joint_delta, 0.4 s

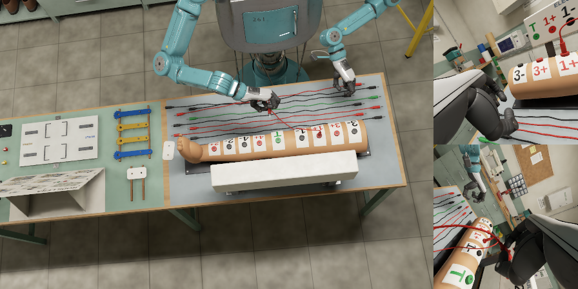R joints 41 35 -40 118 69 -58 -38, 446 -39 271, 40 30 -87, 1 94 34, 1, tips 17 34 106, 19 57 107, 7 44 66. L joints -7 49 -45 137 -36 -82 105, 350 251 124, 46 -8 -89, -75 -58 -34, 8, tips 18 -31 107, 18 -63 108, 7 -43 75. Torso joints 390. Base. Camera 1070 -81 1808, -32 -10 -94, 8 99 -13

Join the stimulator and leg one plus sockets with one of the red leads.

R500500500500500500500499t500503499i501497499m500500500 L496581487498561520404501t500500500i500500500m500500499
